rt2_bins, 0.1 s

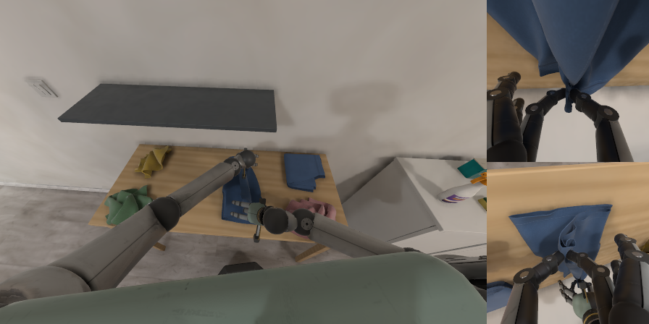R 389 -69 88, 49 22 -84, 10 95 31, 1, tips 0 -14 145, 23 77 146, 0 4 147, -23 78 145. L 691 -66 67, 63 0 -78, 15 98 11, 0, tips 0 11 145, 23 -78 145, 0 -6 148, -23 -79 145. Base. Head -6 52. Camera 129 -9 768, 61 -6 -79, -10 -99 0

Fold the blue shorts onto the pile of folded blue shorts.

0 127 124 121 129 130 128 255 128 128 128 128 128 128 128 128 128 128 128 128 128 125 124 132 129 129 255 128 128 128 128 128 128 128 128 128 128 128 128 128 128 128 128 128
